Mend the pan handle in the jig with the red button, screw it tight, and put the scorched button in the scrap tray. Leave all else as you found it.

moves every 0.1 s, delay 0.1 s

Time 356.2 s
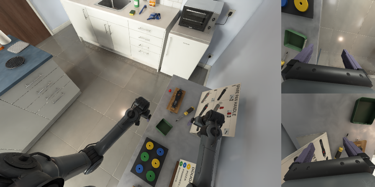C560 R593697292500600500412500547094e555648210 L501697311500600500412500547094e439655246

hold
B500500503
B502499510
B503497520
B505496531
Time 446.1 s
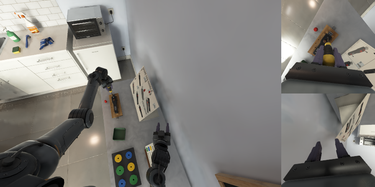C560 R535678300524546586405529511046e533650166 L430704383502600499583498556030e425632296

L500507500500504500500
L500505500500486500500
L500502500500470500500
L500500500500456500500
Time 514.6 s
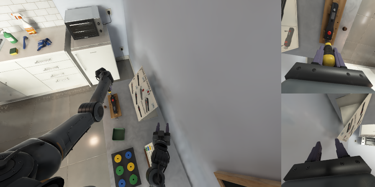C561 R536681293526545585405529513046e533653159 L430710377499600500400499491030e438632292

L499504497500560502500
L498504498501560502500
L498504498501559502500
L499504499501559502500
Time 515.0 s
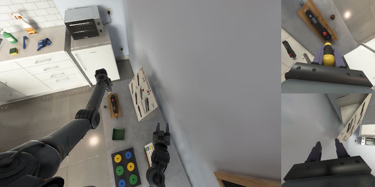C561 R536682293526545585405529513046e533653159 L430710376499600501430499571030e432637287

L499504499501559501500
L499504499501559501500
L499504499502559501500
L499504499502560501500e489499502
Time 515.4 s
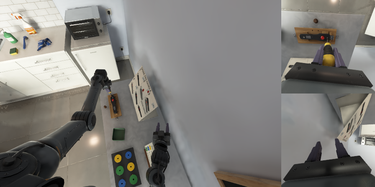C561 R536682293526545585405529513046e534653159 L430710376500600502509498600030e427637287

L500504499501558501500
L500504499501549501500
L500504499501538500500
L500504498501523501500
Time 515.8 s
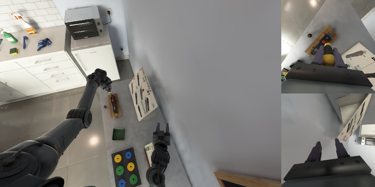C561 R536681293526545585405529513046e534653159 L429710377503600501580497561030e423634290

hold
hold
hold
L500500499
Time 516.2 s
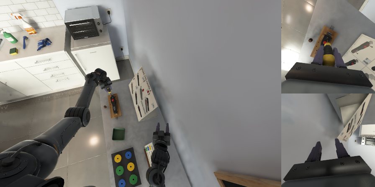C561 R536681293526545585405529513046e533653159 L429710376503600501584497555030e423634291

L500496499501498501500
L500495499501486500500
L500497500500472500500
L500500499499457500500
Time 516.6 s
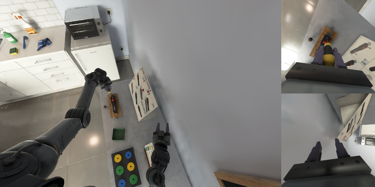C561 R536681293526545585405529513046e533653159 L429709376502600503574497567030e424636288

L500500500500447500500
L500500500500444501500
L500500500500443501500
L500500500500443500500
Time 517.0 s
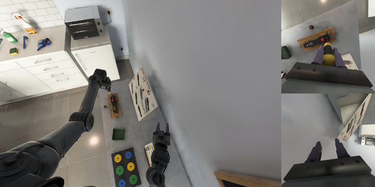C561 R536681293526545585405529513046e533653159 L429709376499600503505497600030e428638285

L500500500500443500500
L500500500500443501500
L500499500500443500500e514493509
L500500500500442500500
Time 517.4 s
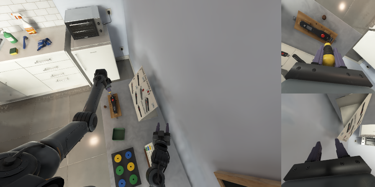C561 R536681293526545585405529513046e533653159 L429709376498600501419497559030e433637287

L500500500499442500500
L500499500499443500500
L500499500500443501500
L501500500500443501500
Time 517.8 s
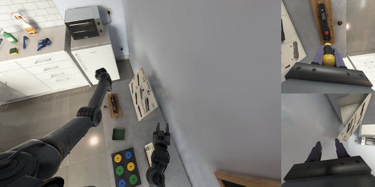C561 R536682293526545585405529513046e533653159 L429709376498600499401498486030e439631293

L500500500500443500500
L500499501500442500500
L500499500500443500500
L500499500500443500500
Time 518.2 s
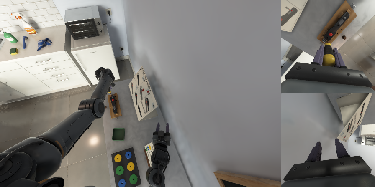C561 R536682293526545585405529513046e533653159 L430709376499600498457498410030e442623301

L500500500499442500500
L500499501500443500500
L500499501500445500500
L500501499500452500500
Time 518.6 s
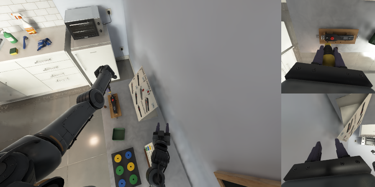C561 R536682293526545585405529513046e533653159 L430709376502600498541497409030e442616305

L500500500500463500500
L500504500500479500500
L500507501500496500500
L500506500500514500500
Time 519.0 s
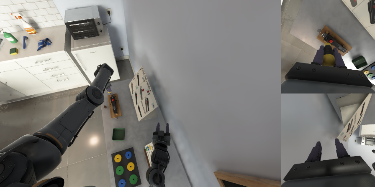C561 R536682293526545585405529513046e534653159 L430710376503600498569497428030e441614307

L500504499500530500500
L500504499501544500500
L500504499501554500500
L500504499500558500500
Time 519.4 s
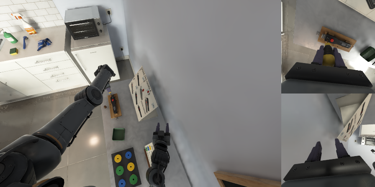C561 R536682293526545585405529513046e533653159 L429710376502600497527497404030e441616305

L500504499500559500500e502519487
L500504498501559500500e502523483
L501504497501560500500e500522483
L500504498500560501500e496521483
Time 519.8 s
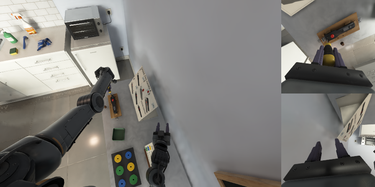C561 R536681293526545585405529513046e533653159 L429710376500600498435498424030e441624299

L500504498500559501500
L500504498500559501500
L500504498500559501500
L499504498500560501500
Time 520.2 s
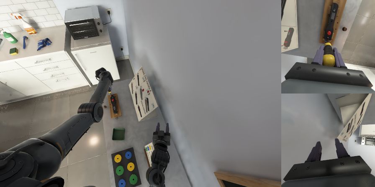C561 R536681293526545585405529513046e533653159 L430710377499600499400499501030e437632292

L499504498501560502500
L499504498501560502500
L499504498501559502500
L498504499501559501500
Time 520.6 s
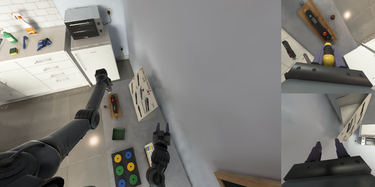C561 R536681293526545585405529513046e533653159 L430710376499600501430499571030e432637287

L498504499501559501500
L499505499502560501500
L500505499502559501500
L500505499502559501500
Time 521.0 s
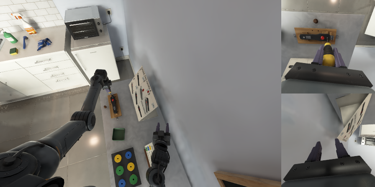C561 R536681293526545585405529513046e533653159 L429710376501600502520498598030e427637287

L500505499501558501500e489495505
L500505499501550500500e491494506
L500504498501538500500e491494505
L501504498501522501500
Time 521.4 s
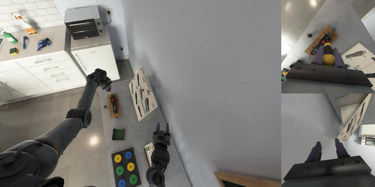C561 R536681293526545585405529513046e534653159 L429710377503600501580497561030e423634291

L501504498501509501500
hold
hold
L501500499
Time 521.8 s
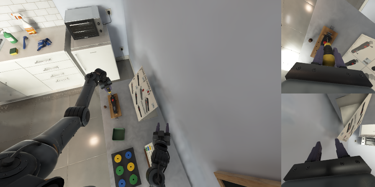C561 R536682293526545585405529513046e533653159 L429710376503600502584497555030e422633291

L501496499501498501500
L500496499501486501500
L499498500500471500500
L500500500500457500500
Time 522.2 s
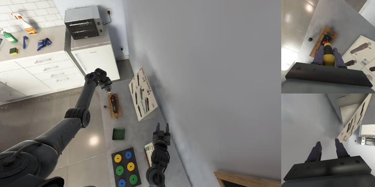C561 R536681293526545585405529513046e533653159 L429709376502600503569497572030e423636288

L500499500500448500500
L500500499500444500500
L500500499499443500500
L500500500499442501500
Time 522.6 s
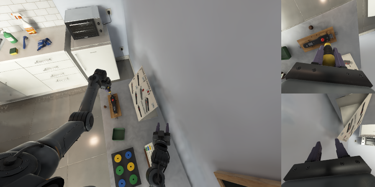C561 R536681293526545585405529513046e533653159 L429709376500600503505497600030e428638286

L500500501500442501500
L500500500500443501500
L500499500500443500500
L501499500500443500500
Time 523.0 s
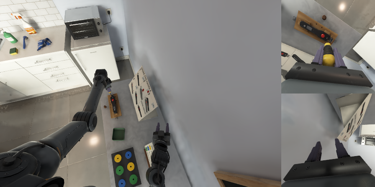C561 R536681293526545585405529513046e533653159 L429709376497600501426497567030e432637287

L500500500500443500500e514489513
L500500500500442501500
L500499500499442501500
L500499500499443500500
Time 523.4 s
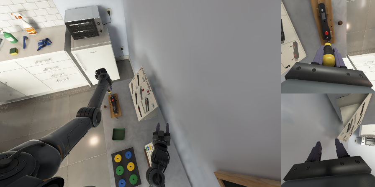C561 R536681293526545585405529513046e533653159 L430709376497600498403497475030e438631293

L500499501500443500500
L500500500500443500500
L500500500500443500500
L500499500500443501500
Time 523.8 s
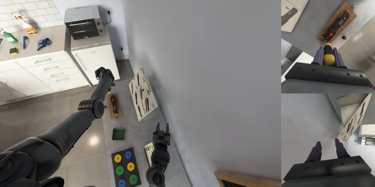C561 R536681293526545585405529513046e533653159 L429709376500600497448497415030e442623300

L500499501500443501500
L500500501500443500500
L500500500500444500500
L500499500500452500500
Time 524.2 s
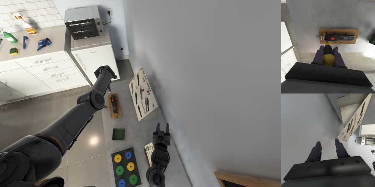C561 R536681293526545585405529513046e533653159 L429709376502600498531497405030e442617305

L500500500500463500500
L500505500500480500500
L500509500500496500500
L500507500500512500500
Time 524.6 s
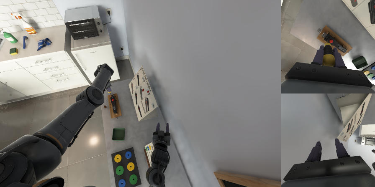C561 R536681293526545585405529513046e533653159 L430710376503600499570497428030e441615306

L500506499500526500500
L500506498501539500500
L500506498501548500500
L501506498501552500500
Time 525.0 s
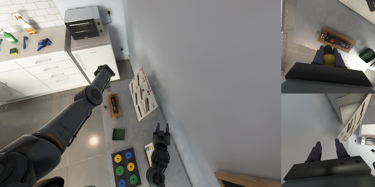C561 R536682293526545585405529513046e534654159 L429710377502600497533497406030e441616305

L501506498501553500500
L501506498500553500500
L501506497500553501500e500520485
L500506497500553501500
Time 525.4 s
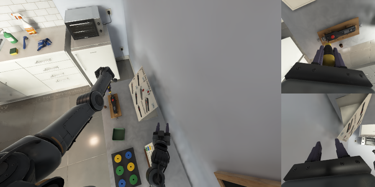C561 R536681293526545585405529513046e533653159 L429710377500600497457497410030e441622301

L500506496500552501500
L499506497500552501500
L499506497500551501500
L499506496500545502500
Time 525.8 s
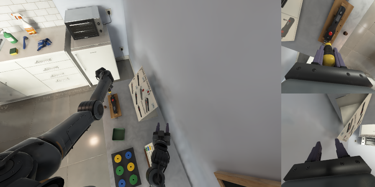C561 R536681293526545585405529513046e533653159 L430710377499600499407499464030e439630294

L499506496500535502500
L499506497500520502500
hold
L499506497
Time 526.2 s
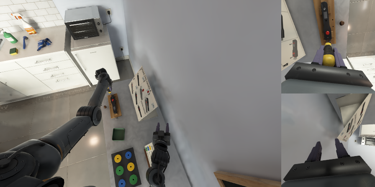C561 R536681293526545585405529513046e533653159 L430710377499600499400499505030e437633292

hold
L499506497500503502500
L499506497501512501500
L500506497502523500500
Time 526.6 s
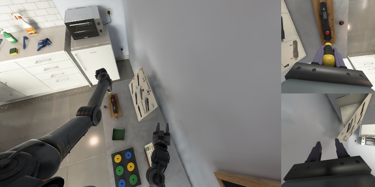C561 R536681293526545585405529513046e533653159 L430710377499600499400499508030e436634291

L500506498502534500500
L500506498501542501500
L500506498501546501500
L500506498501545501500
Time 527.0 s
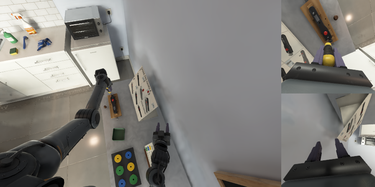C561 R536681293526545585405529513046e533653159 L430710377501600501423500563030e433636288

L500506498501539501500
L500506498501530501500
L500506498502518501500
hold
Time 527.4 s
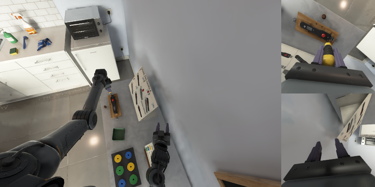C561 R536681293526545585405529513046e534653159 L430710377501600501455500589030e430637287

hold
hold
L500506498501511500500
L500506498501520500500
